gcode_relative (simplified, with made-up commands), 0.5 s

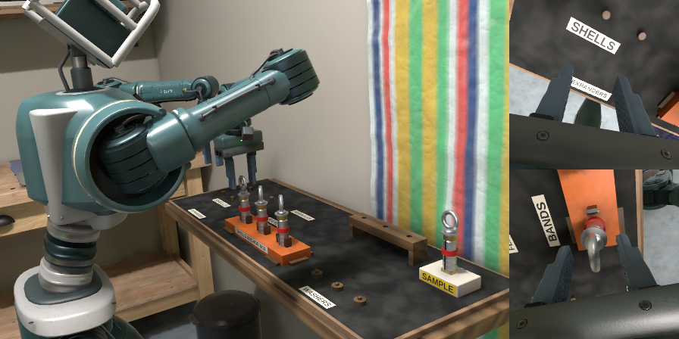R 374 58 139, 1 0 -100, -100 -5 -1, 45. L 405 297 144, 1 0 -100, 25 -97 1, 42. Base. Camera -151 -1025 484, 44 86 -25, 88 -48 -8

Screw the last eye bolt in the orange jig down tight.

T1 G91 G1 X0.1 Y-0.3 Z-1.8 A-0.1 B0.2 C57.3 S44.8
